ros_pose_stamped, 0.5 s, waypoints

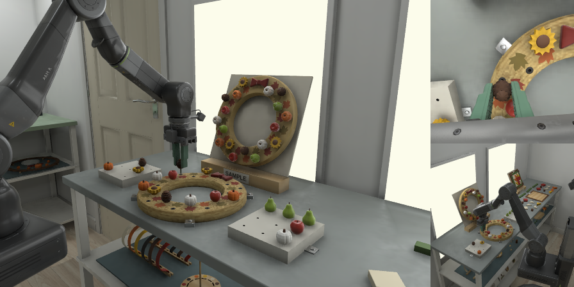R 570 -174 70, -1 0 -100, -24 -97 0, 26. Base. Camera -280 -783 384, 85 48 -23, 49 -87 0
pose: {position: {x: 0.5703, y: -0.1736, z: 0.0701}, orientation: {x: 0.992, y: -0.123, z: -0.003, w: 0.001}}
gripper: {position: 0.0255}
base: {forward: 0.0000, left: 0.0000, turn_left: 0.000}

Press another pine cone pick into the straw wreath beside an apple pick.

pose: {position: {x: 0.5698, y: -0.1736, z: 0.0415}, orientation: {x: 0.992, y: -0.123, z: -0.002, w: 0.001}}
gripper: {position: 0.0155}
